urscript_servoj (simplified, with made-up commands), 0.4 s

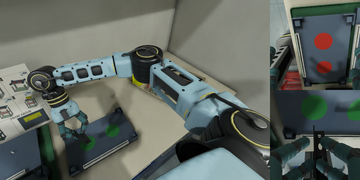R joints 88 16 -93 80 -69 96 -19, 408 -19 1002, -42 1 -91, -10 -99 3, 14, tips 19 -15 131, 19 15 131, -19 7 128, -19 -7 128. L joints 98 101 -89 124 -81 97 14, 333 399 1056, -1 -8 -100, 99 -17 0, 112, tips 19 66 131, 19 -66 131, -19 -66 131, -19 66 131. Torso joints 745. Base. Head -39 46. Camera 116 -49 1446, 54 -44 -72, -63 -78 0
right: servoj([1.5411, 0.2800, -1.6232, 1.4043, -1.1982, 1.6770, -0.3349])
right: rq_move(223)
right: set_thumb([0.019, -0.015, 0.131])
right: set_index([0.019, 0.015, 0.131])
right: set_middle([-0.019, 0.007, 0.128])
right: set_ring([-0.019, -0.007, 0.128])
left: servoj([1.7074, 1.7606, -1.5454, 2.1685, -1.4207, 1.6945, 0.2503])
left: rq_move(0)
left: set_thumb([0.019, 0.066, 0.131])
left: set_index([0.019, -0.066, 0.131])
left: set_middle([-0.019, -0.066, 0.131])
left: set_ring([-0.019, 0.066, 0.131])
set_torso([0.745])
set_base([0.000, 0.000, 0.0000])
set_head([-0.6819, 0.8037])

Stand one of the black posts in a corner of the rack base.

right: servoj([1.4114, -0.0396, -1.6077, 1.0034, -1.0822, 1.7213, -0.3537])
right: rq_move(222)
right: set_index([0.019, 0.016, 0.131])
right: set_middle([-0.019, -0.005, 0.122])
right: set_ring([-0.019, 0.005, 0.122])
left: servoj([1.7080, 1.7598, -1.5447, 2.1707, -1.4189, 1.6949, 0.2535])
set_base([0.000, 0.000, -0.0002])
